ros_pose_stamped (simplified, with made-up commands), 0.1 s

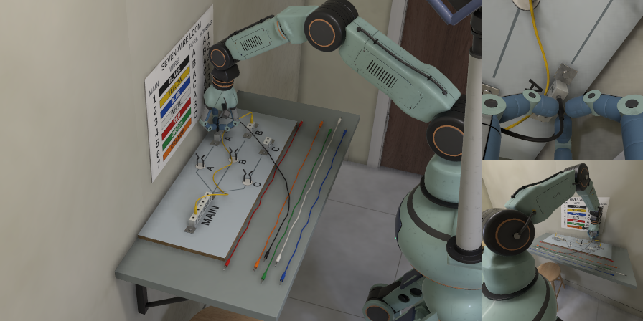R 626 -153 53, 12 0 -99, 99 1 12, 9, tips 0 -13 132, 10 6 131, -10 7 131. Base. Camera -9 1444 1254, 26 -75 -61, -94 -34 2
pose: {position: {x: 0.6259, y: -0.1531, z: 0.0531}, orientation: {x: 0.703, y: 0.709, z: 0.042, w: 0.041}}
gripper: {position: 0.0089}
thumb: {thumb_x: 0.0000, thumb_y: -0.0132, thumb_z: 0.1318}
index: {index_x: 0.0101, index_y: 0.0059, index_z: 0.1315}
middle: {middle_x: -0.0104, middle_y: 0.0068, middle_z: 0.1314}
base: {forward: 0.0000, left: 0.0000, turn_left: 0.000}

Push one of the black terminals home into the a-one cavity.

pose: {position: {x: 0.6258, y: -0.1533, z: 0.0527}, orientation: {x: 0.703, y: 0.708, z: 0.042, w: 0.041}}
gripper: {position: 0.0163}
thumb: {thumb_x: 0.0000, thumb_y: -0.0167, thumb_z: 0.1329}
index: {index_x: 0.0140, index_y: 0.0078, index_z: 0.1324}
middle: {middle_x: -0.0139, middle_y: 0.0079, middle_z: 0.1322}
